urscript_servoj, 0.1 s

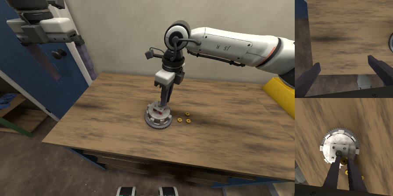R joints 99 25 -88 95 -82 95 -162, 453 -81 125, 0 0 -100, 79 -61 0, 20. L joints 139 42 -125 90 -56 93 -143, 463 270 252, 0 0 -100, 0 -100 0, 128. Torso joints 305. Base. Head 0 46. Camera 151 0 455, 70 0 -72, 0 -100 0
servoj([1.7218, 0.4428, -1.5312, 1.6651, -1.4237, 1.6617, -2.8204]) # right
rq_move(216) # right
servoj([2.4344, 0.7384, -2.1794, 1.5687, -0.9729, 1.6197, -2.4897]) # left
rq_move(0) # left
set_torso([0.305])
set_base([0.000, 0.000, 0.0000])
set_head([-0.0005, 0.7989])

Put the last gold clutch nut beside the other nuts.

servoj([1.7273, 0.4534, -1.5277, 1.6676, -1.4183, 1.6678, -2.8130]) # right
rq_move(254) # right
set_head([-0.0005, 0.7965])
